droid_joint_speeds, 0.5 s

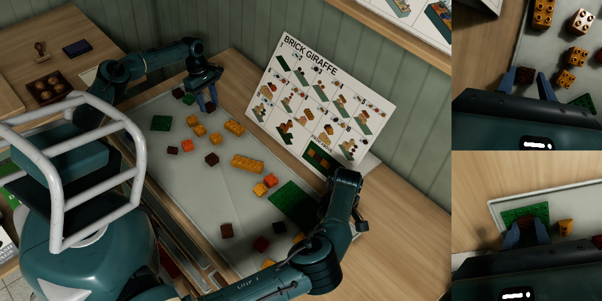R joints 101 14 -125 58 -62 69 -62, 591 -137 33, 0 0 -100, -99 -14 0, 30. L joints 91 47 -114 39 129 -77 -95, 573 445 30, 6 -33 -94, -98 -18 0, 43. Torso joints 337. Base. Camera -1 -532 1140, 35 54 -77, 83 -55 -1

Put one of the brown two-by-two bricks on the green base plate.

[0.03, 0.02, 0.01, 0.03, 0.00, 0.00, 0.01, 0.61, 0.01, 0.01, 0.00, 0.03, 0.00, 0.01, 0.01, 0.97, 0.001, 0.000, 0.000, 0.000]
